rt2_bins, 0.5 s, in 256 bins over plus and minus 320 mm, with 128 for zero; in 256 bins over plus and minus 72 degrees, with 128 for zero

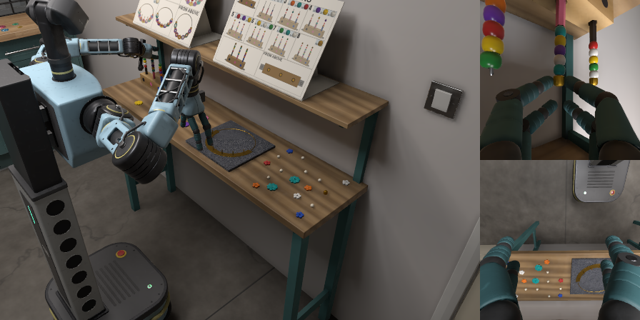R 250 -350 1072, 0 0 -100, 0 100 0, 112, tips 19 -66 131, 19 66 131, -19 66 131, -19 -66 131. L 635 486 976, 72 51 -47, -58 81 0, 11, tips 19 12 132, 19 -15 131, -19 -11 131, -19 13 131. Base. Camera -330 -1190 1706, 55 60 -58, 74 -67 1

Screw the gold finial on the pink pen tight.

0 128 128 128 128 128 128 0 128 128 128 128 128 128 128 128 128 128 128 128 128 128 127 128 128 109 255 128 124 126 128 133 126 128 132 126 128 124 126 128 128 128
